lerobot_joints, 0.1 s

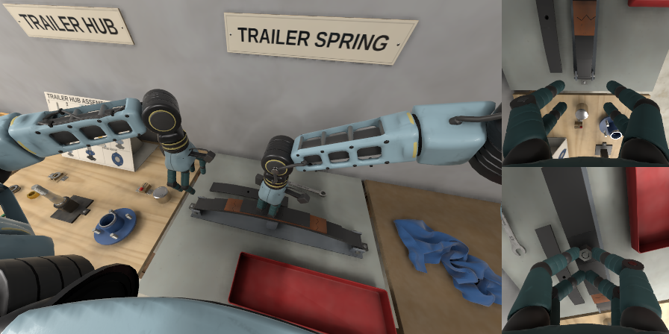R joints 114 8 -120 104 -71 60 100, 384 18 138, 0 0 -100, -96 27 0, 12, tips 19 -14 131, 19 15 130, -19 6 128, -19 -7 128. L joints 107 73 -103 128 96 -90 55, 376 258 211, 0 0 -100, -100 0 0, 57, tips 19 37 131, 19 -36 131, -19 -36 131, -19 37 131. Torso joints 714. Base. Camera 130 20 611, 63 15 -76, 23 -97 0
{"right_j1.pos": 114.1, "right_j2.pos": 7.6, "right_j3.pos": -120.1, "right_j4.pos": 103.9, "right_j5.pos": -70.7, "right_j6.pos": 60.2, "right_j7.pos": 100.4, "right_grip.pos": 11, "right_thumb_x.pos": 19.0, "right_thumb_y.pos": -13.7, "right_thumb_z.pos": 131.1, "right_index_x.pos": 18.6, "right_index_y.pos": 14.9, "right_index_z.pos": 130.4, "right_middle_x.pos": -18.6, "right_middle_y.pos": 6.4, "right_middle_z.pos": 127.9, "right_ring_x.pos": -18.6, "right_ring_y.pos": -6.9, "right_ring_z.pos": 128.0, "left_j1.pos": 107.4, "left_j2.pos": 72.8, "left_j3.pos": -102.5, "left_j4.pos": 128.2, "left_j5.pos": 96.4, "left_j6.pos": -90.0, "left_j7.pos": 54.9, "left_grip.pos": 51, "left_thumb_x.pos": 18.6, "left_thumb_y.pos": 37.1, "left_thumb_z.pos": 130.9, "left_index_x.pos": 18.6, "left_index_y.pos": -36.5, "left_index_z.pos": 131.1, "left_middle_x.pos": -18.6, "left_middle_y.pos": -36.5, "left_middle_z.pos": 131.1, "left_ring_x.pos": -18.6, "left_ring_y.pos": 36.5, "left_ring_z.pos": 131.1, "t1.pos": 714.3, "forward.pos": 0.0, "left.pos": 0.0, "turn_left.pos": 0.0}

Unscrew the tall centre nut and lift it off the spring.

{"right_j1.pos": 111.9, "right_j2.pos": 9.6, "right_j3.pos": -117.2, "right_j4.pos": 106.7, "right_j5.pos": -74.3, "right_j6.pos": 62.6, "right_j7.pos": 66.9, "right_grip.pos": 0, "right_thumb_x.pos": 19.0, "right_thumb_y.pos": -8.7, "right_thumb_z.pos": 129.1, "right_index_x.pos": 18.6, "right_index_y.pos": 9.9, "right_index_z.pos": 128.5, "right_middle_x.pos": -18.6, "right_middle_y.pos": 8.4, "right_middle_z.pos": 128.9, "right_ring_x.pos": -18.6, "right_ring_y.pos": -8.9, "right_ring_z.pos": 129.0, "left_j1.pos": 107.5, "left_j2.pos": 72.8, "left_j3.pos": -102.4, "left_j4.pos": 128.3, "left_j5.pos": 96.5, "left_j6.pos": -90.1, "left_j7.pos": 54.9, "left_grip.pos": 52, "left_thumb_x.pos": 18.6, "left_thumb_y.pos": 37.3, "left_thumb_z.pos": 131.0, "left_index_x.pos": 18.6, "left_index_y.pos": -36.9, "left_index_z.pos": 131.1, "left_middle_x.pos": -18.6, "left_middle_y.pos": -36.9, "left_middle_z.pos": 131.2, "left_ring_x.pos": -18.6, "left_ring_y.pos": 36.9, "left_ring_z.pos": 131.1, "t1.pos": 713.8, "forward.pos": 0.0, "left.pos": 0.0, "turn_left.pos": 0.0}
